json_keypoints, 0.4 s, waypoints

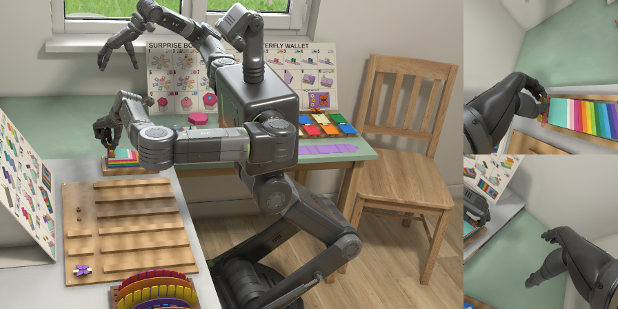R 368 -429 255, 0 0 -100, 100 0 0, 96, tips 15 -12 123, 21 106 124, 4 106 125, -13 107 122, -28 104 102. L 432 -210 72, 0 1 -100, -46 89 1, 8, tips 15 -37 124, 24 -60 125, 6 -59 125, -10 -42 56, -22 -42 51. Base. Camera 711 1493 1060, -33 -80 -50, -94 33 10
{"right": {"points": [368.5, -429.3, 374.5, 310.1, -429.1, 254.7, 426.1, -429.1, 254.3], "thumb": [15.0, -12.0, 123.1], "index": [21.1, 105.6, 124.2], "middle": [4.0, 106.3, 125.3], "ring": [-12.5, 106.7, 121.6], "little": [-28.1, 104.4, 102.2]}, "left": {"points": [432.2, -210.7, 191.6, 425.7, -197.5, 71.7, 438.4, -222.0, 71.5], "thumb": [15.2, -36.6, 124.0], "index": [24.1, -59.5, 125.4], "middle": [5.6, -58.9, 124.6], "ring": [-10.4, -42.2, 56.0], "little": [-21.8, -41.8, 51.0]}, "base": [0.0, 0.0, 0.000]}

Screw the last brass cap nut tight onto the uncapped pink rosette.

{"right": {"points": [368.1, -429.9, 374.7, 309.9, -429.7, 254.8, 425.9, -429.8, 254.6]}, "left": {"points": [433.2, -209.1, 190.8, 434.2, -199.4, 70.8, 430.8, -219.1, 70.8], "thumb": [16.3, -46.1, 121.1], "index": [22.6, -53.3, 123.3], "middle": [5.5, -56.2, 123.3], "ring": [-10.6, -42.5, 55.7], "little": [-21.2, -40.8, 51.3]}, "base": [-0.5, 0.5, 0.000]}
